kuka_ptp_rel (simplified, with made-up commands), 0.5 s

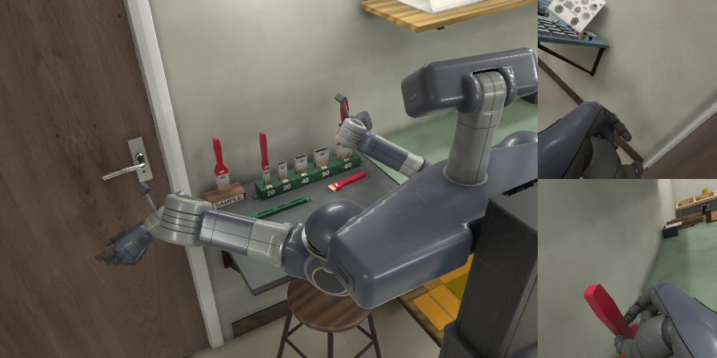R joints 14 54 -50 77 -23 -90 133, 698 -206 185, 84 1 -54, 5 -100 5, 7, tips 15 31 124, 15 61 125, 7 44 67, -10 41 60, -22 40 55. L joints 43 93 -131 57 49 -82 -164, 577 606 119, 58 68 -44, 77 -63 4, 18, tips 15 -24 125, 16 -70 126, 6 -44 74, -10 -40 66, -21 -39 59. Torso joints 522. Base. Camera -401 527 959, 74 -30 -60, -42 -90 -7

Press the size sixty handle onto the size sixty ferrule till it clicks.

R: PTP_REL {A1 -1.20, A2 -0.52, A3 0.88, A4 -3.13, A5 -1.29, A6 1.62, A7 4.86}
R: GRIP(0.0)
L: GRIP(17.5)
